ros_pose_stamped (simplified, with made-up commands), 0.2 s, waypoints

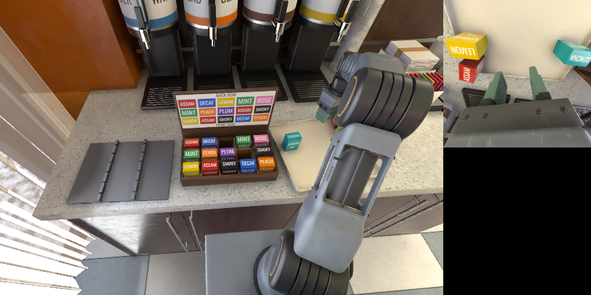R 528 -247 119, -1 1 -100, -44 90 1, 43. Base. Head -4 53. Camera 14 161 646, 60 -4 -80, -7 -100 0
pose: {position: {x: 0.5277, y: -0.2470, z: 0.1192}, orientation: {x: 0.225, y: -0.974, z: -0.004, w: 0.002}}
gripper: {position: 0.0432}
base: {forward: 0.0000, left: 0.0000, turn_left: 0.000}
head: {pan: -0.071, tilt: 0.925}

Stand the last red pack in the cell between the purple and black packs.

pose: {position: {x: 0.5597, y: -0.3034, z: 0.1171}, orientation: {x: 0.022, y: -1.000, z: 0.001, w: -0.001}}
base: {forward: -0.0001, left: 0.0000, turn_left: 0.000}
